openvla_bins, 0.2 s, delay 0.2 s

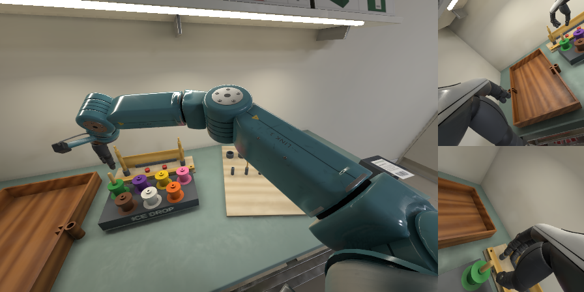R -359 53 478, -6 83 56, -73 -42 54, 31, tips 15 24 125, 24 70 125, 6 70 125. L -485 214 16, 0 84 54, 62 43 -66, 96, tips 15 12 123, 21 -106 124, 4 -106 125. Base. Head -38 33. Camera 503, 0 -84 -54

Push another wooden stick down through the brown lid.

163 124 138 127 134 130 83 128 128 128 128 128 128 128 128 128 128 128 128 128 128 128 255 128 128 128 128 128 128 128 128 128 128 128 128 128 128
